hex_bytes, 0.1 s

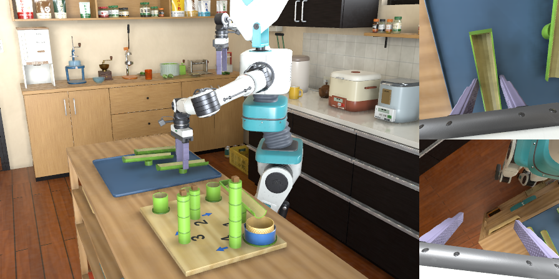R 61 282 2172, 0 100 0, -23 0 -97, 128. L -123 615 1662, 0 100 0, -46 0 89, 53. Base. Camera 656, 0 29 96, 100 1 0

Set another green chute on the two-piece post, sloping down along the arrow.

800800800800800800000800800800800800800BA8800800800
